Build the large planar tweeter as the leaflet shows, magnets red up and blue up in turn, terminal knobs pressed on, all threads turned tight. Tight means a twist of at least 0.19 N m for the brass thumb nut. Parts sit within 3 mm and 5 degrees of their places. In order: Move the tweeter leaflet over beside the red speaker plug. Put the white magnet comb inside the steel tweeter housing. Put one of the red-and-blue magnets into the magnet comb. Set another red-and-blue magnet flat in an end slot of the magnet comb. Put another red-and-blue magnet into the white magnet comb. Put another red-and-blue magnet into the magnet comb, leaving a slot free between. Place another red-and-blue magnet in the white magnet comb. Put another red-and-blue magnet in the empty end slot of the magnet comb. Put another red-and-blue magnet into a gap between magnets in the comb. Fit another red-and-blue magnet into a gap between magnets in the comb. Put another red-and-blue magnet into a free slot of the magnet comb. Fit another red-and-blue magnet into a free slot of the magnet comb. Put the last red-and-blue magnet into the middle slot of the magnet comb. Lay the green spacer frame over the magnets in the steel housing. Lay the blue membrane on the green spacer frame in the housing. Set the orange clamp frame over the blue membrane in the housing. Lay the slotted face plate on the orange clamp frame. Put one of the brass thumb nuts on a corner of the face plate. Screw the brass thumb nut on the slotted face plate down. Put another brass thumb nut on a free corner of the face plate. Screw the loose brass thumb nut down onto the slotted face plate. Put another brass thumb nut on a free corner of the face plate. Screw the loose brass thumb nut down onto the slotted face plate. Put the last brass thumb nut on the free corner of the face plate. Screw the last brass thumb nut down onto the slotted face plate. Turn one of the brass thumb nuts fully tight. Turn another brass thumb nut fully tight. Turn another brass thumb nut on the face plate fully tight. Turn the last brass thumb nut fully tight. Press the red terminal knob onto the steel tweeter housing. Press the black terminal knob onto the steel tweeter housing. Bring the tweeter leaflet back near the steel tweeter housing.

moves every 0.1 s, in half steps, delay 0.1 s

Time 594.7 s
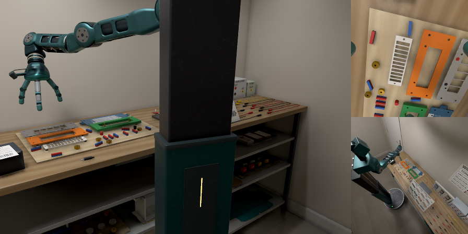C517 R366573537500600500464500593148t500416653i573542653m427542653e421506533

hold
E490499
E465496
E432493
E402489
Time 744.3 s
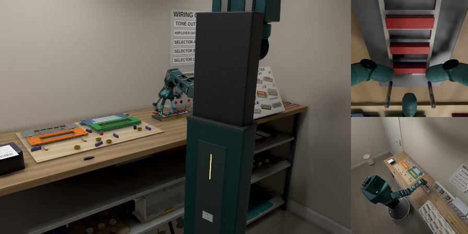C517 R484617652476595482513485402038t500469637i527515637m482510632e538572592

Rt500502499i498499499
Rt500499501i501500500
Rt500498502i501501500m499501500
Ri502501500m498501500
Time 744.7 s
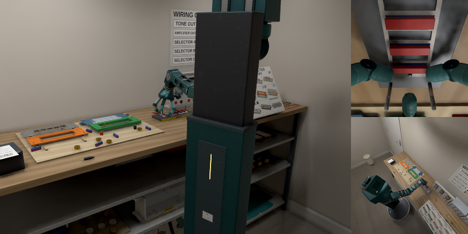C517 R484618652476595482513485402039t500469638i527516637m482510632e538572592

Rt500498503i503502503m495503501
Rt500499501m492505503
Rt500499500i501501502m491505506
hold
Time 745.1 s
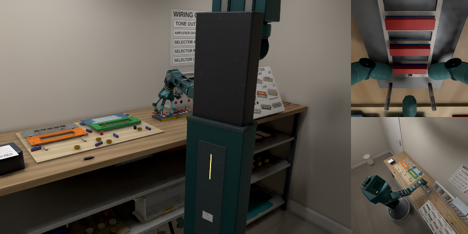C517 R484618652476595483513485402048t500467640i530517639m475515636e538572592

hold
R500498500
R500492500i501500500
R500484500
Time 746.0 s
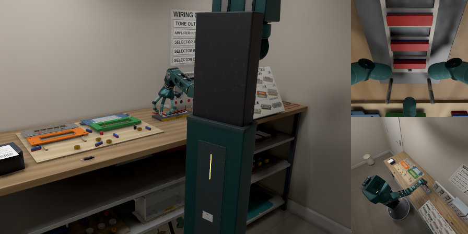C517 R484616652476595482513485402052t500466639i530517640m471517639e538572592

R497474491
R491456473
R480458439500496500500
R469472405498494501500
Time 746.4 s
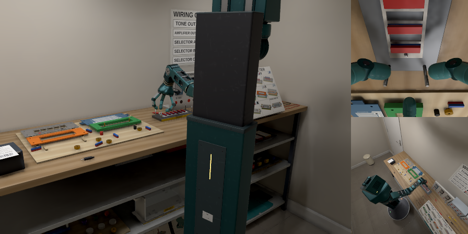C517 R482609645476595483515486402052t500465639i530517640m471517639e537574589

R462486391496492501500
R460494387496492501500
R462500386496494501500
R462502386496494501500
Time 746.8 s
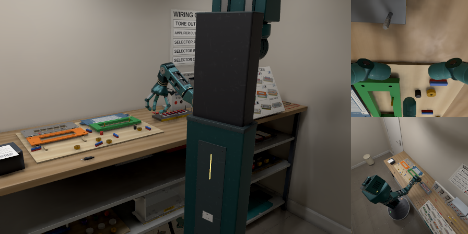C517 R474607621475595480519485403052t500465639i530517640m471517639e534581576

R461506389497492503500
R463512394497492503500
R474522420496494501500
R483526449
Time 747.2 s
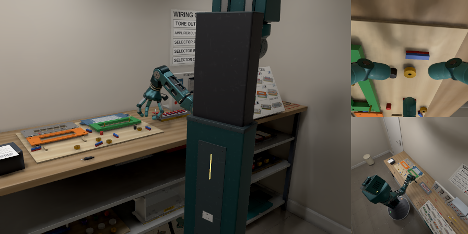C517 R467609600475594478524484404052t500465639i530517640m471517639e533585567

R492518477
R498506494
hold
hold
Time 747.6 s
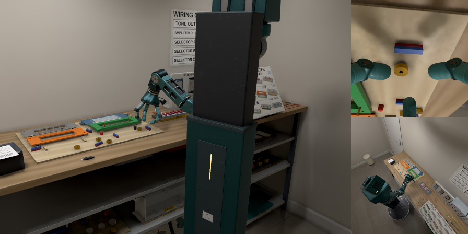C517 R465612596475594477525483405052t500465639i530517640m471517639e534586564

R501512504500510500500
R503522508500518500500
R502526506500512500500
R501524502500504500500
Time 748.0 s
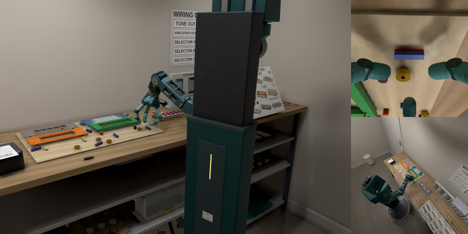C517 R465615597473594479517483403052t500465639i530517640m471517639e535587563

R500524500
R500520500
R500512500
hold
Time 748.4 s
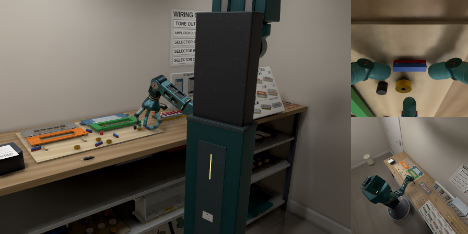C517 R465620597473594479517483403052t500465639i530517640m471517639e536588562

hold
Rt500503497i497498497m502499497
Rt500509497i492496497m507496497
Rt500501500i499499500m501500500
Rt500501499i497498498m503499498
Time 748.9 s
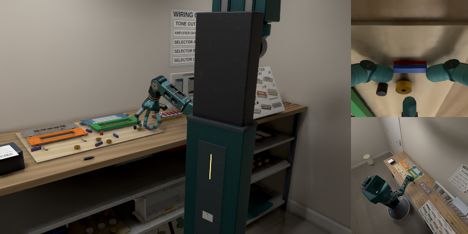C517 R465620597473594479517483403043t500470637i527515638m475515637e536588562

Rt500504497i493496495m505497496
Rt500507496i491495494m508495494
hold
Rt500508496m503498498
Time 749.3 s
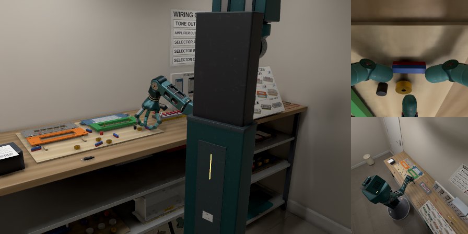C517 R465620597473594479517483403039t500469637i526515637m481511632e536588562

Rm501499500
hold
hold
R500474500
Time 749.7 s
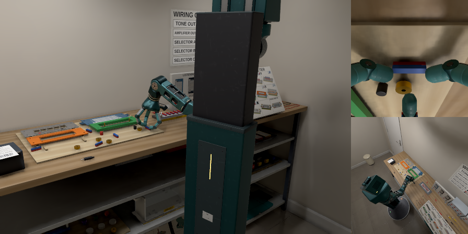C517 R465620597473594479517483403038t500469637i526515637m482510632e536588562

R504448505
R520442535
R541454566
R554470587500502500500
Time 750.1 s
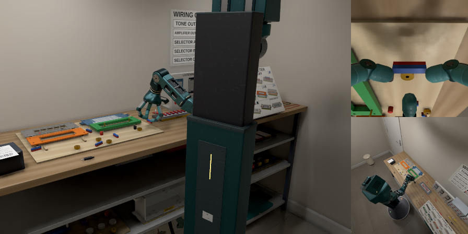C517 R470609604473594479517483403038t500469637i526515637m482510632e535586567

R557486595
R557494595
R557496595
R557500595
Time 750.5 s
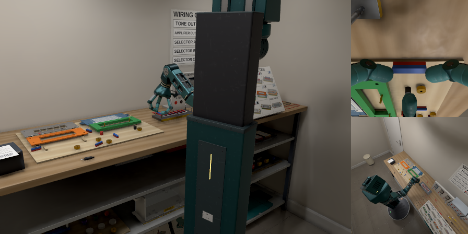C517 R482607625473594479516483403038t500469637i526515637m482510632e539583578

R559500594
R559500594500502500500
R557500595
R557502595
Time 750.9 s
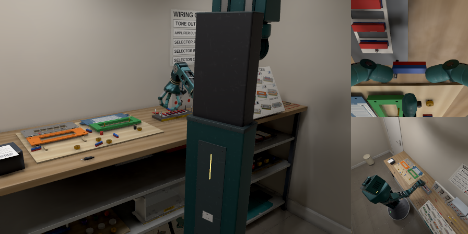C517 R495607646473594478515482403038t500469637i526515637m482510632e544577590

R557504595
R555510591
R551518584
R539528561502502499500
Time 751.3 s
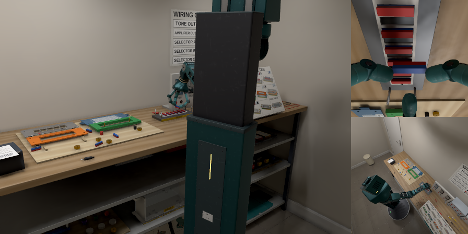C517 R506609666473594478515482403038t500469637i527515637m482510632e549568602

R523530537
R509520514
R501504504
hold
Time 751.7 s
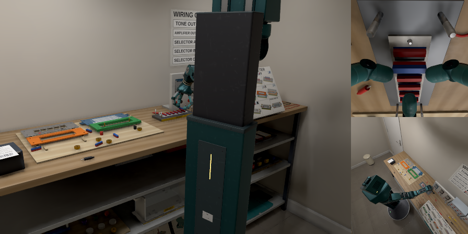C517 R510614671473594479515482403038t500469637i527515637m482510632e551566605

hold
R497504497503500497500
R495508497504500494500
R497510497
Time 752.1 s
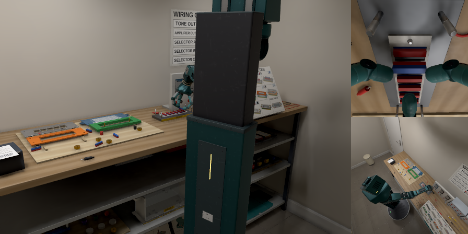C517 R509614671475595481514484402038t500469637i527515637m482510632e550567604

R499512498
R500514500
R502512499
R502506499
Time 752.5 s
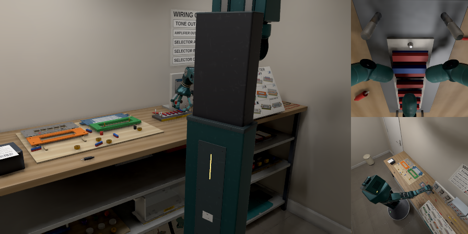C517 R509617670475595481514484402038t500469637i527515637m482510632e550567603

hold
hold
hold
R500502500
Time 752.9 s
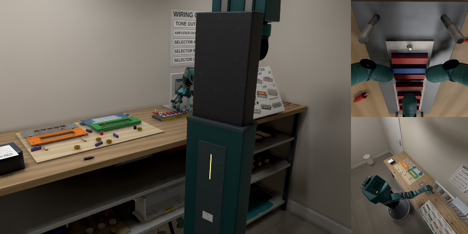C517 R509617670475595481514484402038t500469637i527515637m482510632e550567603

R500504500t500506497i493496496
R500504500t500502499i498499499
Rt500499501i501500500
Rt500498502i501501500m499501500
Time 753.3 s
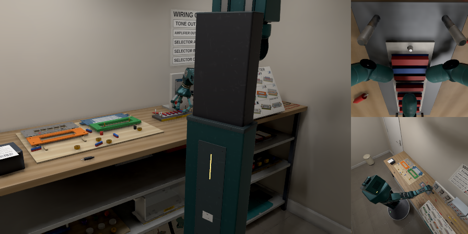C517 R509618670475595481514484402039t500468637i527516637m482510632e550567603

Ri502501501m498501500
Rt500498503i503502503m492504504
Rt500499500m491505505
Rt500499500m492505505
Rm495503503
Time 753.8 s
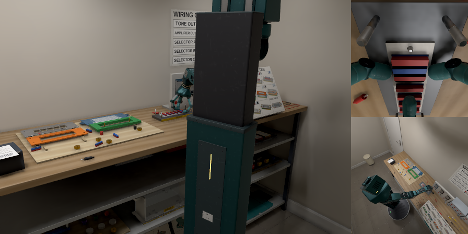C517 R509618670475595481514484402049t500467639i530517639m474515637e550567603

hold
R500498500
R500492500
R500484500
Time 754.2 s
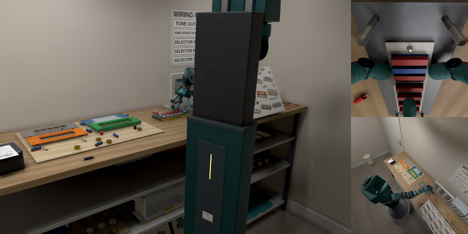C517 R509617670475595481514484402051t500466639i530517639m471517638e550567603

hold
R500494500m499500501
hold
R500500500
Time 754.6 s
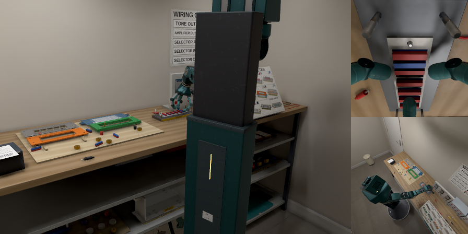C517 R509616670475595481514484402052t500466639i530517639m471517639e550567603

E502500
E517499
E543498
E576496
E607494
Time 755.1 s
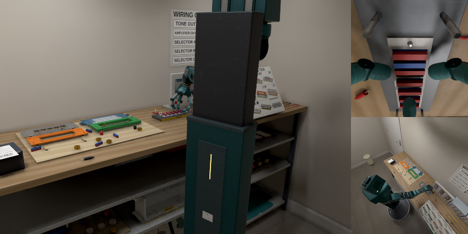C517 R509616670475595481514484402052t500466639i530517639m470517639e550567603

E630493
E642493
E640493
E625494
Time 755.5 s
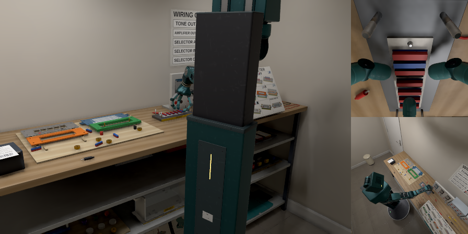C517 R509616670475595481514484402052t500466639i530517639m470517639e550567603

E599495
E564497
hold
hold
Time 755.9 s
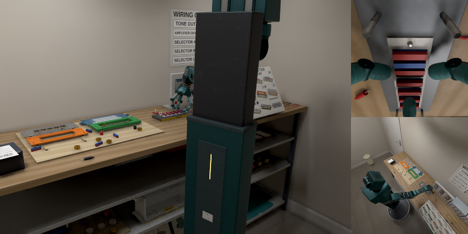C517 R509616670475595481514484402052t500466639i530517639m470517639e550567603

hold
hold
hold
hold
R496476493
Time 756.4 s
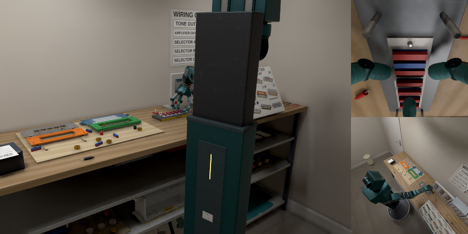C517 R509616670475595481514484402052t500466639i530517639m470517639e550567603

R487452482501500499500
R464454454
R441468426500500497500
R431480413501500496500
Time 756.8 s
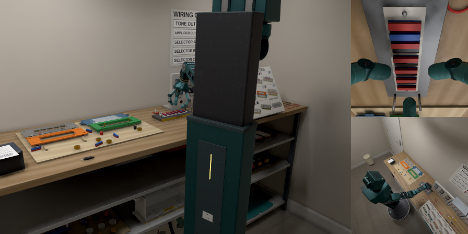C517 R502607661476595482514485402052t500466639i530517639m470517639e546571598

R428490410
R428498410500500497500
R430498412500498497500
R431500410503498497500
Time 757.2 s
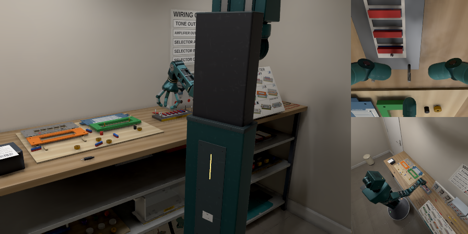C517 R486606641478596484514486402052t500466639i530517639m470517639e538576587

R430500409
R430500409500500497500
R428500410500500497500
R430500412503500497500
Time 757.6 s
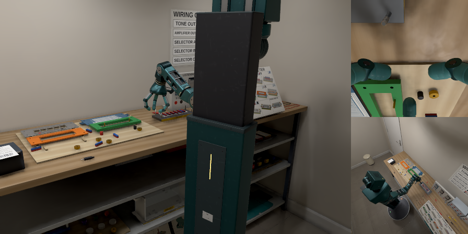C517 R473606624480597485514488402052t500466639i530517639m470517639e532578579

R430500412
R430498412500500497500
R431498410501500496500
R430500409
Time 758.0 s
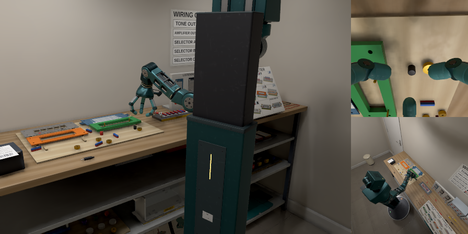C517 R456606602483598487513489401052t500466639i530517639m470517639e521576566

R428500410501500499500
R430502412503500497500
R430504412
R433510412501500499500
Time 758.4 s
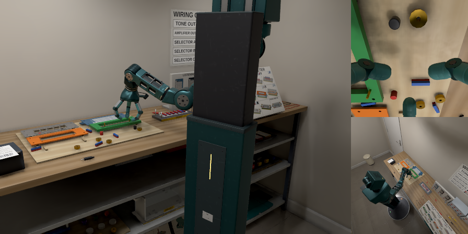C517 R440606583485598488513490401052t500466639i530517639m470517639e511570556

R437518419501500499500
R454526441
R473530465500498500500
R489520486
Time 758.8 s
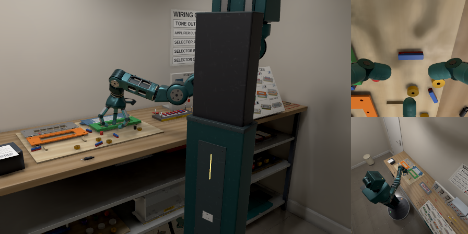C517 R430612569486598489513491401052t500466639i530517639m470517639e505563549

hold
hold
hold
R501500499
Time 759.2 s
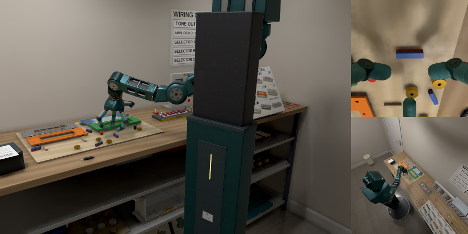C517 R429612569486598489514491401052t500466639i530517639m470517639e505563549

hold
R500510500
R501526501
R503536503501498499500
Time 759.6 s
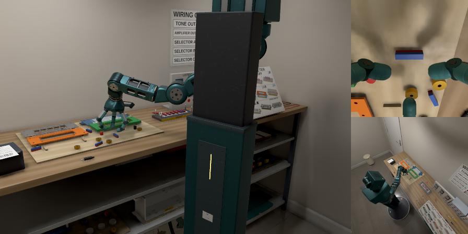C517 R430615569486598489514491401052t500466639i530517639m470517639e505564549

R501534501
R500524500
hold
R500502500
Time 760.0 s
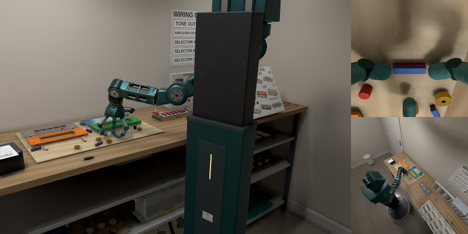C517 R430621569487599489514491401052t500466639i530517639m470517639e505564549

Rt500503497i497499497m502499497
Rt500508497i493496497m507496497
Rt500501500i499499500m501500500
Rt500501500i497498499m503498499
Rt500504497i493496495m505497496
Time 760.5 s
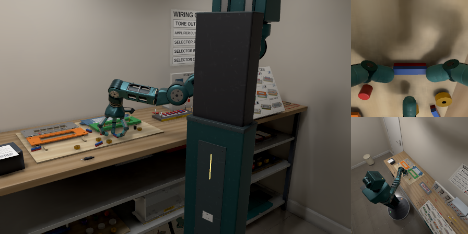C517 R430621569487599490514491401045t500470637i527516638m474515637e505564549

Rt500506496i491495494m508495494
hold
Rt500508496i491495495m504498498
Rm501499500
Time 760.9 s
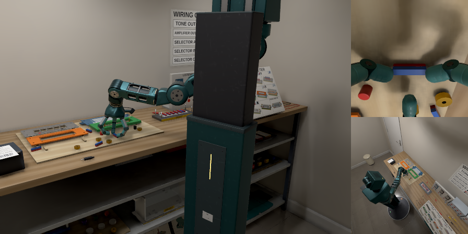C517 R430621569487599489514491401039t500469637i527515637m481511632e505564549

hold
hold
R501468501
R507440507
R529434536
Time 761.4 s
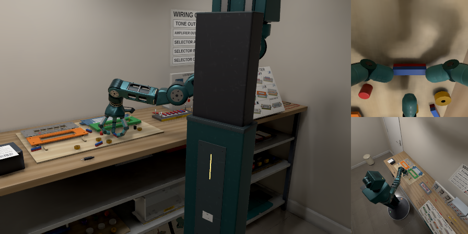C517 R430616569486599490514492401038t500469637i527515637m482511632e506564549

R554448570500500500500
R569466590
R573482597
R575494598
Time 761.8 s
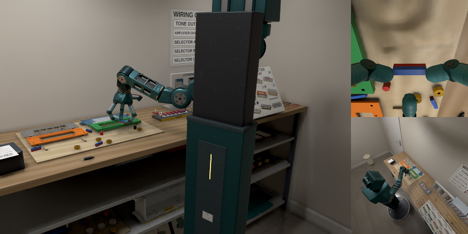C517 R442606585486598490514492401038t500469637i527515637m482511632e513572558

R575498595
R575500595500502500500
R575500598
R575500598
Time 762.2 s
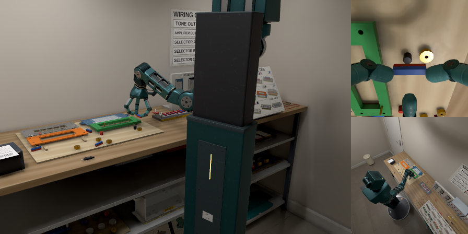C517 R458606606486598489514491401038t500469637i527515637m482511632e523577569

R575500598
R575500598
R573500597
R575500595
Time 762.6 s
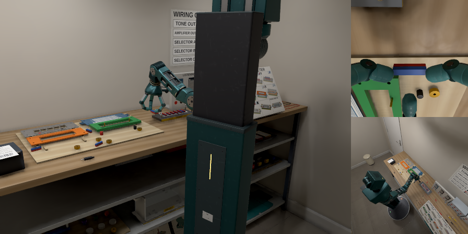C517 R472606625486598489514491401038t500469637i527515637m482511632e529577577

R576500597501502499500
R575500598
R575504598
R573516594
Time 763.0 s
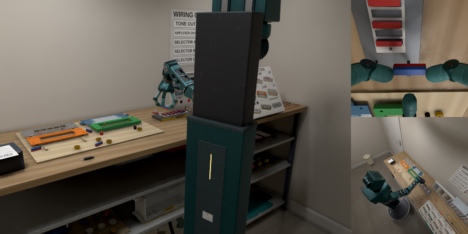C517 R491606649486599489513491401038t500469637i527515637m482511632e539573591

R567524588
R547534563
R527538535
R511526514
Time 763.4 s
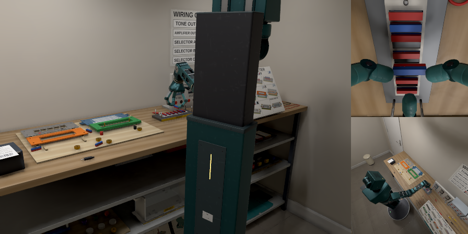C517 R503612665486598489513491401038t500469637i527515637m482511632e544570598

hold
hold
hold
R499508499500502500500
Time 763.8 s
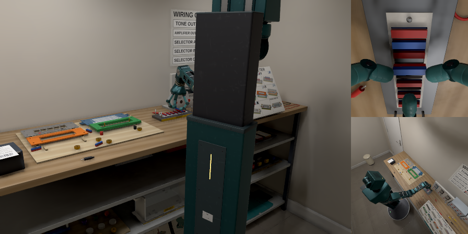C517 R504614666486599490513492401038t500469637i527515637m482511632e545570598

R497516500501502499500
R497518500501502499500
R499514499
R501510499
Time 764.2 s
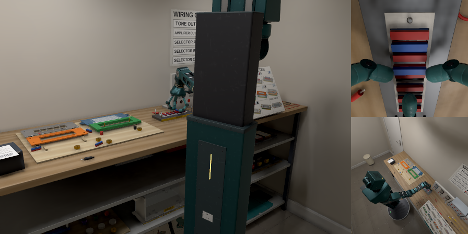C517 R504617666487599491511492401038t500469637i527515637m482511632e544571597

hold
hold
hold
R500502500
R500504500t500506497i493496496
